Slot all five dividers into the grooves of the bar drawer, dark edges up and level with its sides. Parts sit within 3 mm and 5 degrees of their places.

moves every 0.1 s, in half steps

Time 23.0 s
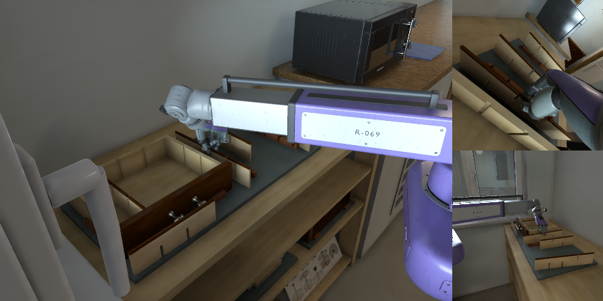C532 R483646479500600500564500577001t515541622i521558622m503556622r491532578l481533570e491594445

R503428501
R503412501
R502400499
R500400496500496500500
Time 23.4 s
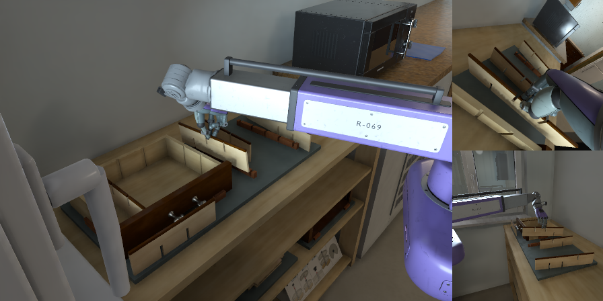C532 R483630479500600500564500577000t516545621i521556621m503554621r491532578l481533570e491581445

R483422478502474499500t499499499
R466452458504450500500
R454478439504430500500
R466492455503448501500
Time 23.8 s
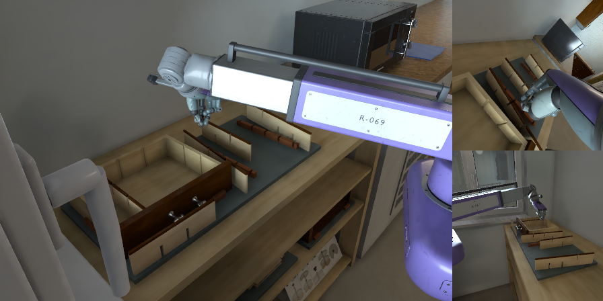C532 R478620474500600501547499588000t515543621i521554621m504550620r491532578l481533570e493572436

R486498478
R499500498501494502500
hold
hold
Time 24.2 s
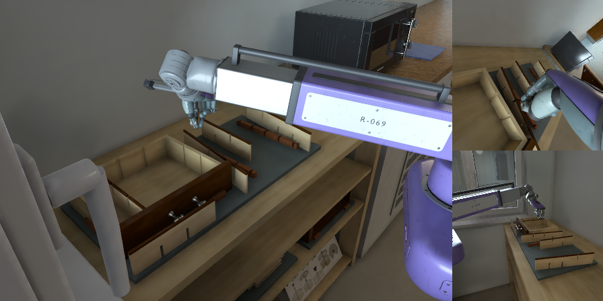C532 R475619470500600502531498595000t515543621i521553621m504550620r491532578l481533570e494573433

R513512509500518500500t500494501i501502501m500502501
R525526517498538501500t500491501i502509502m502512503
R540544529496562500500t500491501i502509502m502513503
R549554535496574500500
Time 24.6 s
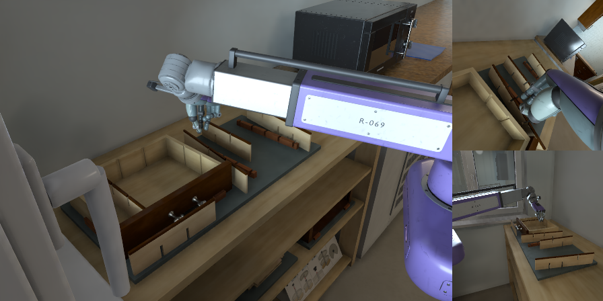C532 R479624472500600502550499586010t515535622i523560622m505559622r491532578l481533570e492576437

R541558531497564499500
R530552521497544499500
R515534509500522500500
R508514505500510500500
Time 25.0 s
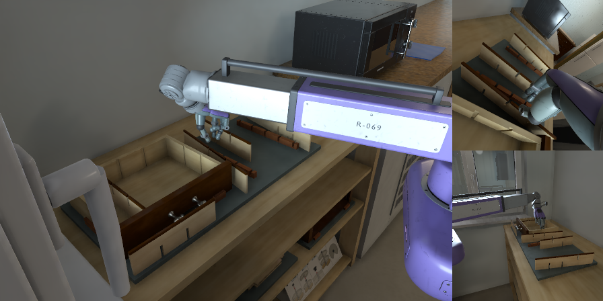C532 R485634476500600500575500566015t515533622i523562623m506563623r491532578l481533570e490584445

hold
hold
hold
R503514501
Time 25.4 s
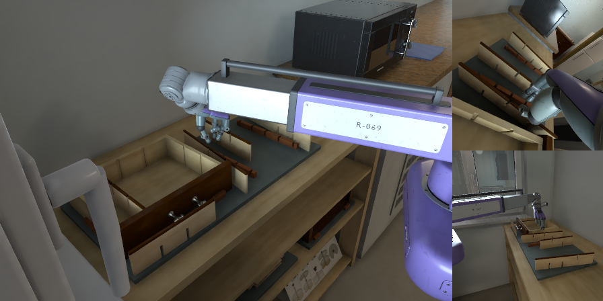C532 R485634477500600500576500565015t515533622i523562623m506563623r491532578l481533570e490584446

R503532501500502500500
R503544501
R503542501
R504538500
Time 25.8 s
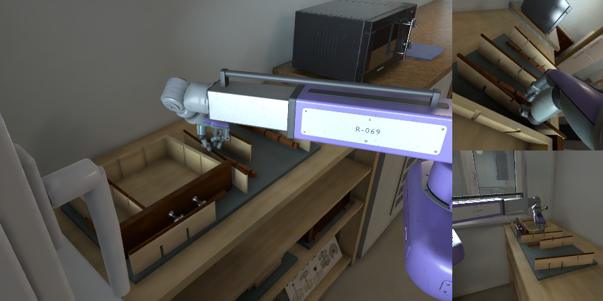C532 R485642477500600500577500564015t515533622i523562623m506563623r491532578l481533570e489591446

R503532501
R503520501
hold
hold
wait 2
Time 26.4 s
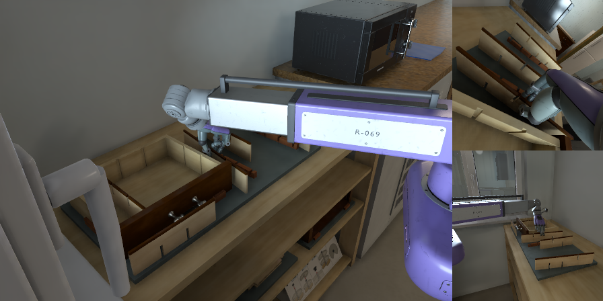C532 R485646477500600500577500564015t515533622i523562623m506563623r491532578l481533570e490594446

Rt501509500i498495499m498496501
Rt501510499i498492498m499496499
Rt501509499m499495499
Rt501506498i499494498m500493497
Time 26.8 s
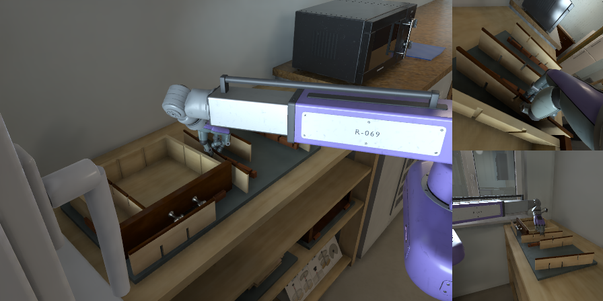C532 R485646477500600500577500564003t516540622i522558622m504558622r491532578l481533570e490594446

Rt501509497i499492498
Rt501512496m500495499
Rt502514495i500492498m500495499
Rt502516494
Rt502517493m500493496
hold
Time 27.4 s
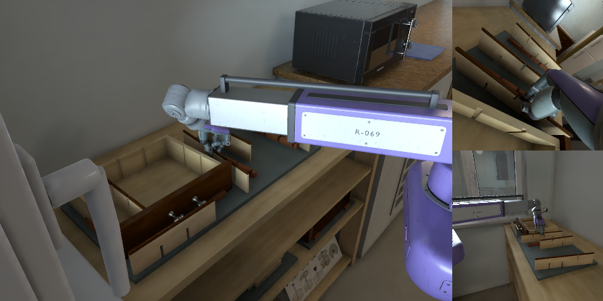C532 R485646477500600500577500564001t516540622i522556621m504556622r491532578l481533570e490594446

hold
R502476499
R502452499
R503424501
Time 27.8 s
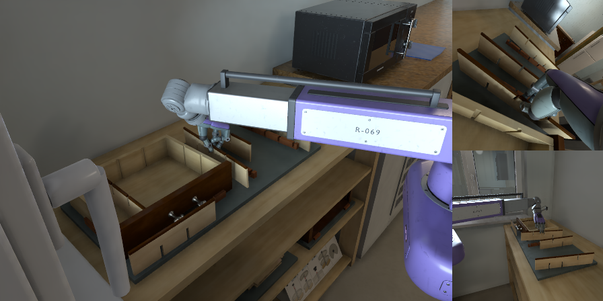C532 R485641476500600500577500564001t516540622i522556621m504556621r491532578l481533570e490591446

R503408501
R502398499
R496400493500492500500
R478428476498468501500
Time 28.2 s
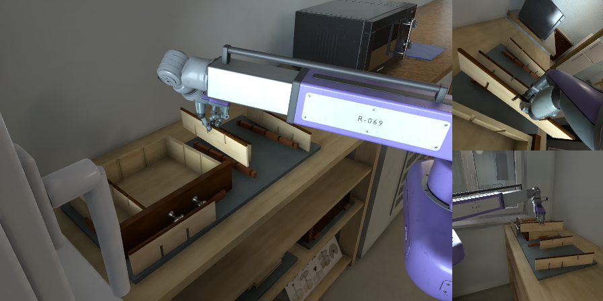C532 R484622476500600500574500567001t516540622i522556621m504556621r491532578l481533570e490576445

R460458457498440501500
R448486441498420501500
R442494432499412503500
R440498432498408504500
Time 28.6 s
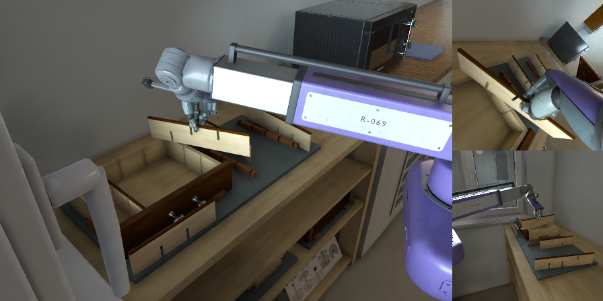C532 R476619466500600499540501592001t516540622i522556621m504556621r491532578l481533570e492571432

R440498432498408504500
R441500433497408502500
R440500432495408503500
R438498433495408503500
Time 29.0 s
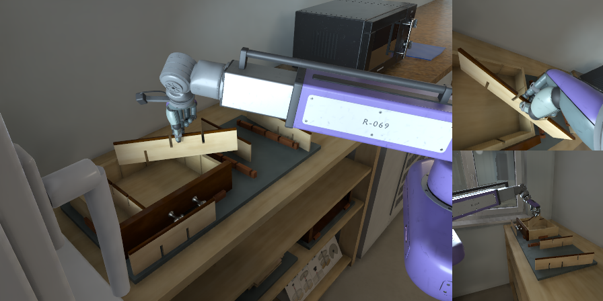C532 R464619454501600496481504598001t516540622i522556621m504556621r491532578l481533570e497571423

R438498433495410503500
R444498439497418502500
R452500448497428502500
R466510462497446502500
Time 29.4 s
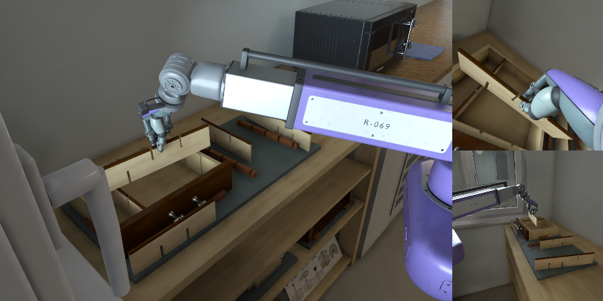C532 R453619442503600495433506574001t516540622i522556621m504556621r491532578l481533570e497571420

R480518477497466502500
R492518491498484501500
R499508498498494501500
hold
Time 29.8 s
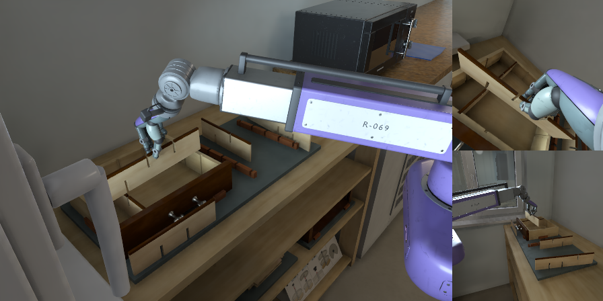C532 R450622438504600495422506563001t516540622i522556621m504556621r491532578l481533570e497573421

hold
hold
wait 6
R503506505498504501500
R504512507498508504500
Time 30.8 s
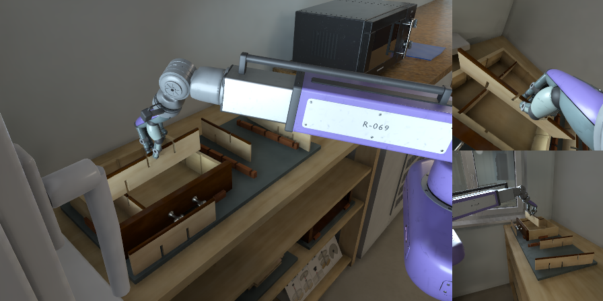C532 R450623439503600494423506563001t516540622i522556621m504556621r491532578l481533570e497574421

R504514507
R504508502
R503506501
R502506499
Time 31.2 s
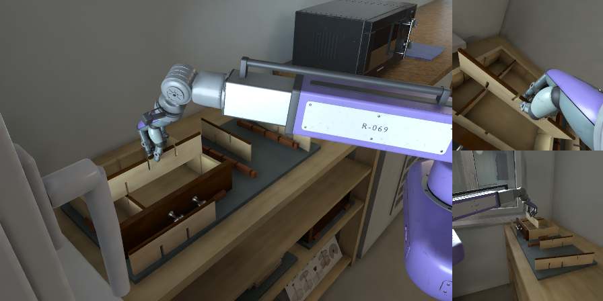C532 R450625439502600493425506565001t516540622i522556621m504556621r491532578l481533570e498576421

R503514501
R501522502
R503520501
hold
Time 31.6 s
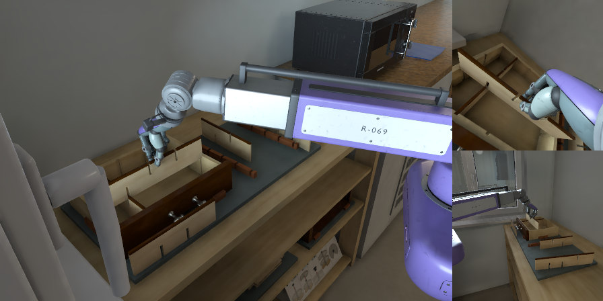C532 R450629439502600493425506565001t516540622i522556621m504556621r491532578l481533570e498579421

hold
hold
hold
R501498502
R500498500
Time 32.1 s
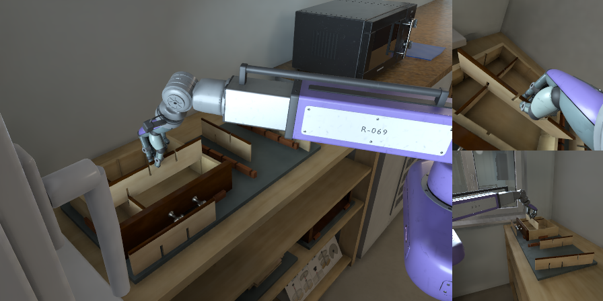C532 R450629439502600493425506565001t516540622i522556621m504556621r491532578l481533570e498579421

hold
R503498501497500499500
R504510502
R502524503
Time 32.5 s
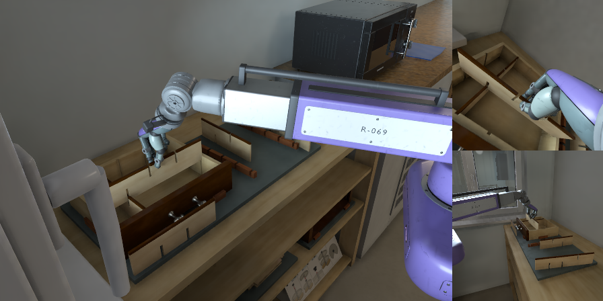C532 R450631439502600492425507565001t516540622i522556621m504556621r491532578l481533570e497580422

R501534502
R503532501
R503520501
hold
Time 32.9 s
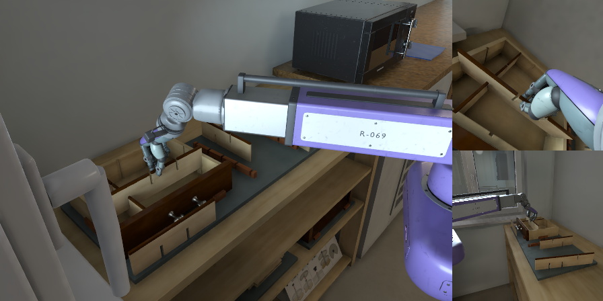C532 R450636439502600492425507565001t516540622i522556621m504556621r491532578l481533570e497585422

hold
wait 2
R503524501
R503546501
R503548501
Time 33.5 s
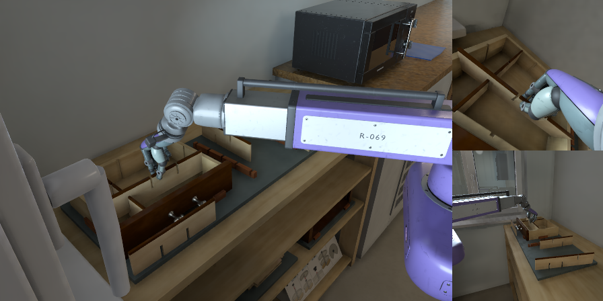C532 R450640439502600492425507565001t516540622i522556621m504556621r491532578l481533570e497588422

R503530501
R503512501
hold
hold
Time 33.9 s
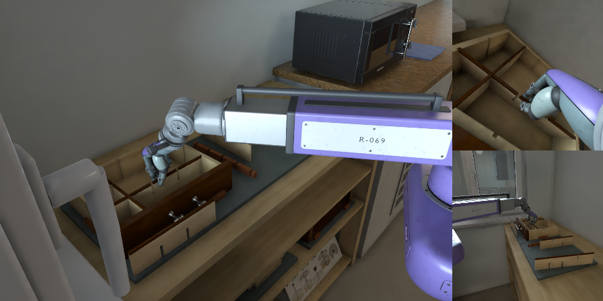C532 R450644439502600492425507565001t516540622i522556621m504556621r491532578l481533570e497592422

Rt500502499i500496499m500497499
R501502502t500501500i500501500m500501500
R501500502t500499500
Rm500501500
R503496501t500500499i500501500m500501500
Rt500500499i500501500m500502500
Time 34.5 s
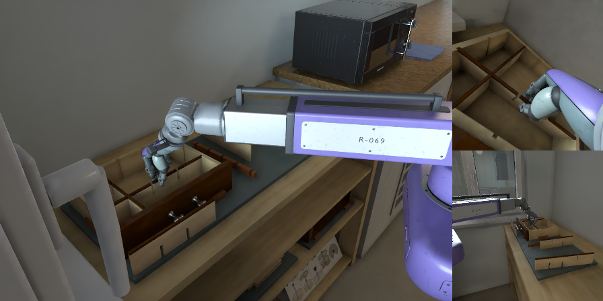C532 R450644439502600492425507565005t516538622i522558622m504557621r491532578l481533570e497592422

R502496499t500496500i500505501m499504500
R502492499i500504501
R503474501t500496500m500502500
R503452501t500497500i501501500m502501501
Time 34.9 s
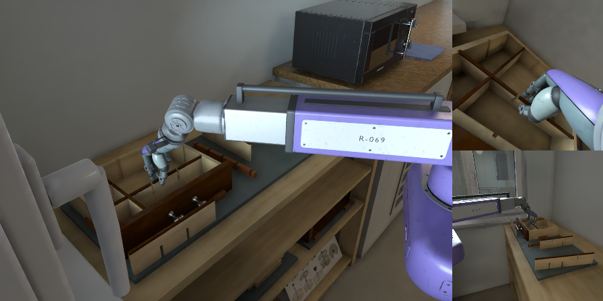C532 R450642439502600492425507565013t516534622i522562623m503561621r491532578l481533570e497590422

R501434502i501500500m502501501
R501432502t499499500i501500500m502501501
R501450502m502501501
R503476501
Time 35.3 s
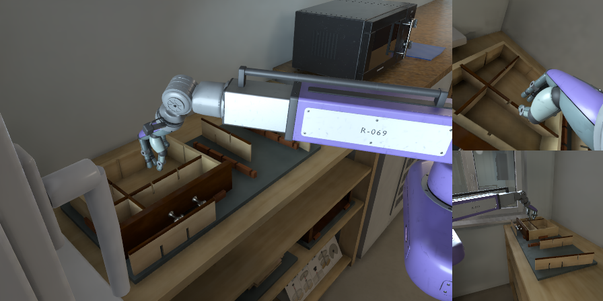C532 R450631439502600492425507565015t515532622i523562623m506562623r491532578l481533570e497581422

hold
hold
hold
R516498525500516500500
R533498552503534501500
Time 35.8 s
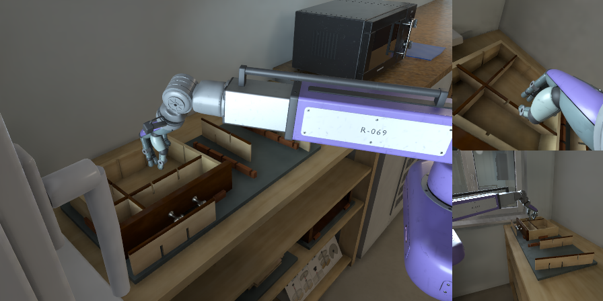C532 R452631441502600492428507570015t515532622i523562623m506562623r491532578l481533570e497580422

R555498586504556500500
R571500607507572496500
R579498623506584494500
R581498626507588493500
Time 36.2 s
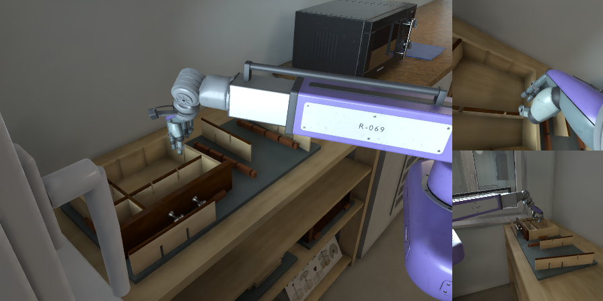C532 R464631461501600494468506594015t515532622i523562623m506562623r491532578l481533570e500581430

R580498629507588493500
R581500631506588491500
R581498631503588491500
R580498629503588491500
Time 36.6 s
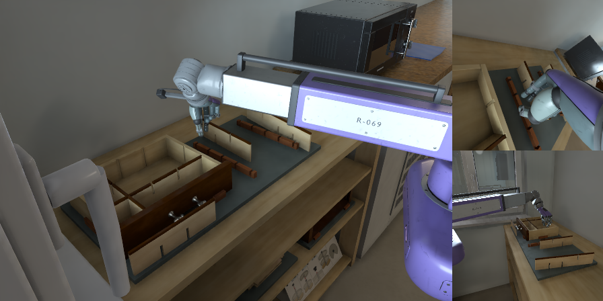C532 R479631486503600496524503597015t515532622i523562623m506562623r491532578l481533570e498581446

R579498627502588489500
R575500621501582490500
R559510593500564493500
R542518561501542494500
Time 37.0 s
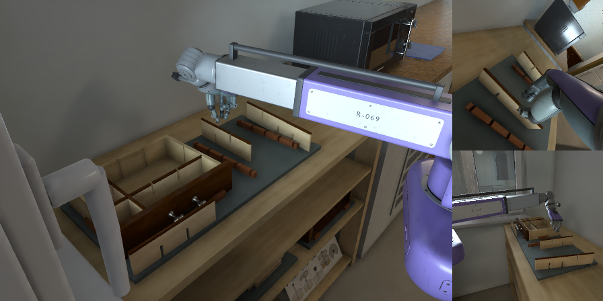C532 R492632506505600494566501575015t515532622i523562623m506562623r491532578l481533570e495582470

R521518529501522497500
hold
hold
R503498501
hold
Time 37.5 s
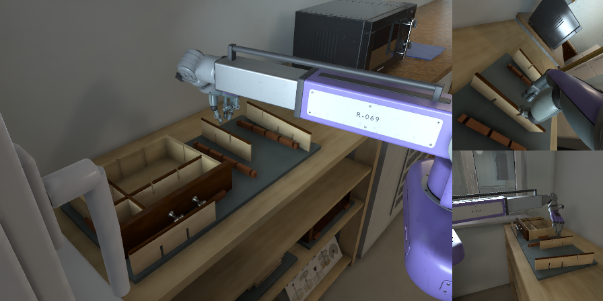C532 R493634508506600494571500571015t515532622i523562623m506562623r491532578l481533570e494584475

hold
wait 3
R501498497
hold
hold
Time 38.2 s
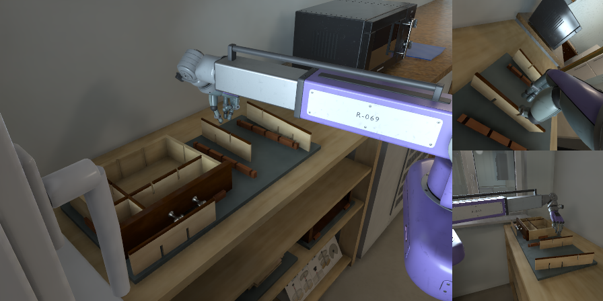C532 R493634508506600494571500571015t515532622i523562623m506562623r491532578l481533570e494584475

hold
R500516500
R499534498499500498500
R499544498
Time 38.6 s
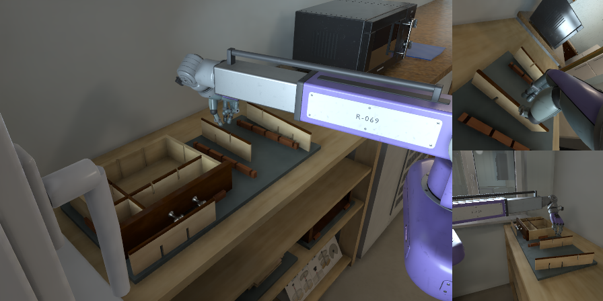C532 R493638508506600494571500571015t515532622i523562623m506562623r491532578l481533570e494587475

R499542498
R502540499
R502534499
R503520501
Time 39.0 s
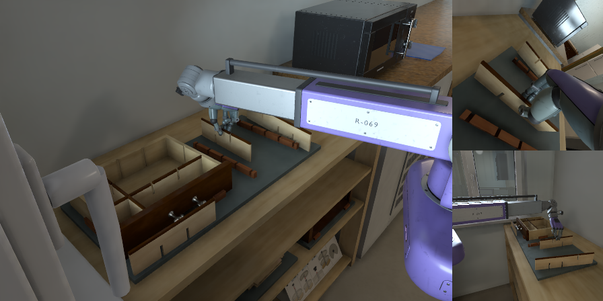C532 R493646508507600493571500571015t515532622i523562623m506562623r491532578l481533570e493593475

R503508501
hold
R502498499
hold
Rt502511498i498492498m498494498
hold
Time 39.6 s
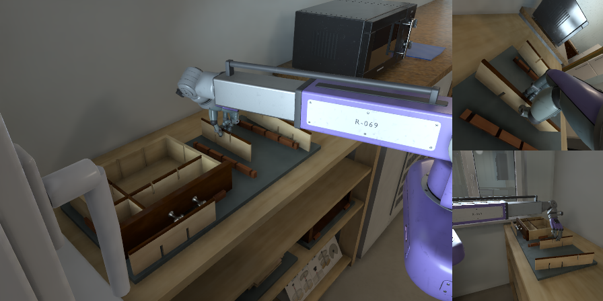C532 R493646508507600493571500571012t515534622i523561622m506561623r491532578l481533570e493595475

Ri498492498
Rt501507499i499492498m499495499
Rt501511497
Rt501513496
